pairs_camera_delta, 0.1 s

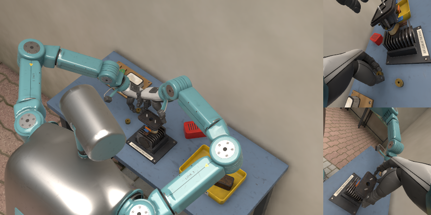R -38 15 1896, -1 63 78, -75 -51 41, 96, tips 15 -12 123, 21 102 125, 4 106 125. L -89 10 2085, -2 63 78, -100 -2 0, 12, tips 15 -31 124, 20 -57 125, 4 -59 126. Base. Camera 1680, 1 -63 -78

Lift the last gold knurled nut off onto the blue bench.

R: position x=+0 y=+1 z=+0 rotation rx=+0.2 ry=+0.0 rz=+0.0 thumb thumb_x=+0 thumb_y=+0 thumb_z=+0 index index_x=+0 index_y=+4 index_z=-2 middle middle_x=+0 middle_y=+0 middle_z=+0 | L: position x=-1 y=+13 z=+16 rotation rx=+0.3 ry=+0.2 rz=-0.1 grip=-12 thumb thumb_x=+2 thumb_y=-21 thumb_z=-7 index index_x=+0 index_y=+12 index_z=-4 middle middle_x=+1 middle_y=+9 middle_z=-4 | base forward=+0 left=+0 turn_left=+0.0
